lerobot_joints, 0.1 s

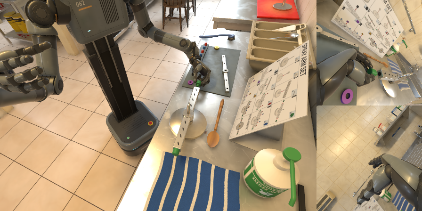R joints 15 23 32 107 -88 58 -143, 547 -280 1349, 30 95 11, 93 -32 18, 96, tips 17 -13 122, 29 106 123, 6 107 125, -18 107 121. L joints -18 15 6 113 65 -37 44, 524 266 926, 47 -86 -20, -82 -51 26, 15, tips 17 -30 123, 25 -63 125, 6 -61 124, -14 -43 56. Torso joints 746. Base. Camera 955 -247 1529, -56 33 -76, 59 80 -9
{"right_j1.pos": 15.0, "right_j2.pos": 22.8, "right_j3.pos": 31.6, "right_j4.pos": 107.2, "right_j5.pos": -87.9, "right_j6.pos": 58.2, "right_j7.pos": -143.1, "right_grip.pos": 100, "right_thumb_x.pos": 16.8, "right_thumb_y.pos": -12.7, "right_thumb_z.pos": 121.9, "right_index_x.pos": 29.1, "right_index_y.pos": 106.0, "right_index_z.pos": 123.5, "right_middle_x.pos": 5.6, "right_middle_y.pos": 107.0, "right_middle_z.pos": 124.6, "right_ring_x.pos": -18.0, "right_ring_y.pos": 106.8, "right_ring_z.pos": 121.1, "left_j1.pos": -18.3, "left_j2.pos": 15.1, "left_j3.pos": 6.1, "left_j4.pos": 112.6, "left_j5.pos": 65.4, "left_j6.pos": -37.3, "left_j7.pos": 43.9, "left_grip.pos": 16, "left_thumb_x.pos": 16.6, "left_thumb_y.pos": -29.9, "left_thumb_z.pos": 123.1, "left_index_x.pos": 25.0, "left_index_y.pos": -63.0, "left_index_z.pos": 124.8, "left_middle_x.pos": 5.6, "left_middle_y.pos": -60.6, "left_middle_z.pos": 123.9, "left_ring_x.pos": -13.6, "left_ring_y.pos": -42.7, "left_ring_z.pos": 56.0, "t1.pos": 746.2, "forward.pos": 0.0, "left.pos": 0.0, "turn_left.pos": 0.0}

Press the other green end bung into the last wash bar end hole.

{"right_j1.pos": 15.0, "right_j2.pos": 22.8, "right_j3.pos": 31.6, "right_j4.pos": 107.3, "right_j5.pos": -87.9, "right_j6.pos": 58.2, "right_j7.pos": -143.1, "right_grip.pos": 100, "right_thumb_x.pos": 16.8, "right_thumb_y.pos": -12.7, "right_thumb_z.pos": 121.9, "right_index_x.pos": 29.1, "right_index_y.pos": 105.9, "right_index_z.pos": 123.5, "right_middle_x.pos": 5.6, "right_middle_y.pos": 107.0, "right_middle_z.pos": 124.6, "right_ring_x.pos": -18.0, "right_ring_y.pos": 106.8, "right_ring_z.pos": 121.1, "left_j1.pos": -17.7, "left_j2.pos": 14.4, "left_j3.pos": 5.3, "left_j4.pos": 112.4, "left_j5.pos": 63.6, "left_j6.pos": -37.0, "left_j7.pos": 44.8, "left_grip.pos": 0, "left_thumb_x.pos": 22.0, "left_thumb_y.pos": -61.0, "left_thumb_z.pos": 110.1, "left_index_x.pos": 23.9, "left_index_y.pos": -45.0, "left_index_z.pos": 117.8, "left_middle_x.pos": 5.6, "left_middle_y.pos": -46.9, "left_middle_z.pos": 117.0, "left_ring_x.pos": -13.5, "left_ring_y.pos": -42.8, "left_ring_z.pos": 55.9, "t1.pos": 746.2, "forward.pos": 0.0, "left.pos": 0.0, "turn_left.pos": 0.0}
